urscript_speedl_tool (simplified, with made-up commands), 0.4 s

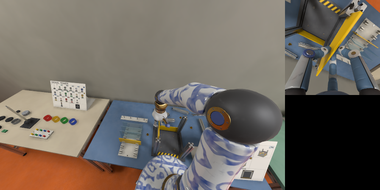R 110 590 353, 4 100 -2, -99 4 16, 2, tips 0 -12 146, 7 4 144, -5 4 146. Base. Camera 853, 0 67 74, 100 0 0

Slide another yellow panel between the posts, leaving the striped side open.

speedl(in_tool([-0.002, 0.006, 0.146, 0.01, -0.02, -0.02]), a=5)
rq_move(255)
set_thumb([0.000, 0.000, 0.000])
set_index([0.000, 0.000, 0.000])
set_middle([0.000, 0.000, 0.000])
set_base([0.000, 0.000, 0.000])
